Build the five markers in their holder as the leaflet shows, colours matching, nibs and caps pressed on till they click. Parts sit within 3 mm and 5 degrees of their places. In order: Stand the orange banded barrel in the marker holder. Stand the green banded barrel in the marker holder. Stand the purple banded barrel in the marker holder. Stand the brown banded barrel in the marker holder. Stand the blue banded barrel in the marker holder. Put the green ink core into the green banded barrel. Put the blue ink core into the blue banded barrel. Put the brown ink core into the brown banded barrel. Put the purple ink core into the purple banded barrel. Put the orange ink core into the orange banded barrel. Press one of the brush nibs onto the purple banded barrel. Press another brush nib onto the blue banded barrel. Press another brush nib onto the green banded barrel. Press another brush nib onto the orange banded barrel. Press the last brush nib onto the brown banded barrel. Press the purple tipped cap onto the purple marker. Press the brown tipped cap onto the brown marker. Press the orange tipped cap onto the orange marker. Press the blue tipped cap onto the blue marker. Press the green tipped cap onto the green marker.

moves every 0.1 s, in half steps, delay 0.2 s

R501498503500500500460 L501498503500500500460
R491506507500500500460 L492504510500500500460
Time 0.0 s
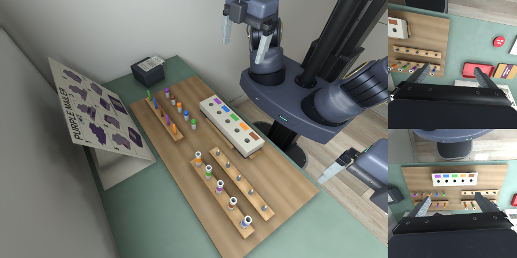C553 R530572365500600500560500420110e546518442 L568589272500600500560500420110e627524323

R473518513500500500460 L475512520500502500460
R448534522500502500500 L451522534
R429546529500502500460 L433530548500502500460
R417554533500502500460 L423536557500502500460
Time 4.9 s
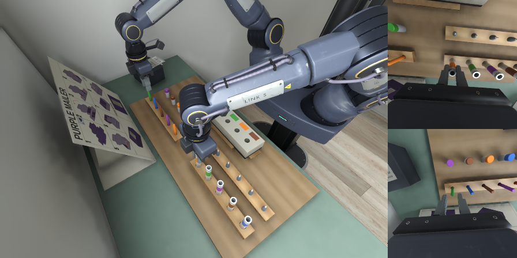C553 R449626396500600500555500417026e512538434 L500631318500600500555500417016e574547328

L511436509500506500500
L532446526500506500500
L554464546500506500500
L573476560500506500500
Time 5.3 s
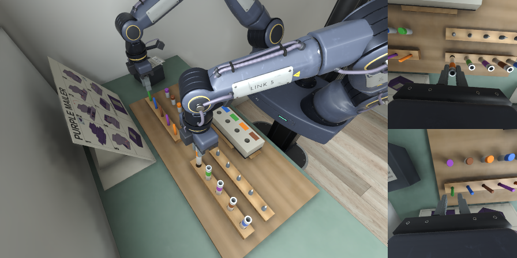C553 R449626396500600500555500417026e512538434 L501620319500600500552500415016e577543329

L577482566501506498500
L580488568501504498500
L578492567501504498500
L580498568500506500500
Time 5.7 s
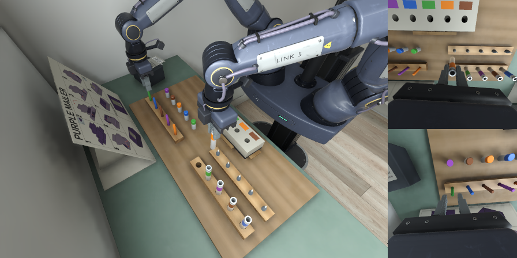C553 R449626396500600500555500417026e512538434 L514614331500600499548500412016e589532332

L577502564500506500500
L560512549501506498500
L538520533503506499500e514496497
L519516517e503502493
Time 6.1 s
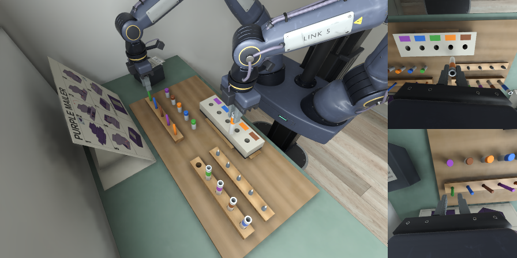C553 R449626396500600499555500417026e512538434 L530614344499600499545499411016e602524336

hold
hold
hold
L501504498
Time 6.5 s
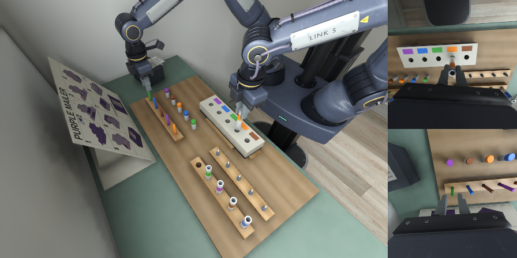C553 R449626396500600500555500417026e512539434 L535617349500600500543500410016e604523335

L501510498
L503516499
L504520500500498500500
L503530499500490500500
L502540501500482500500
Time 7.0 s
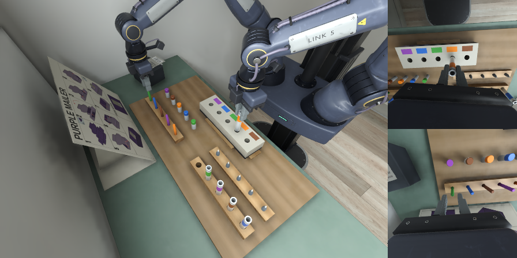C553 R449626396500600500555500417026e512538434 L535619349500600500543500410016e603524335

L502538501500480500500
L503524499499484502500
L502512501
hold
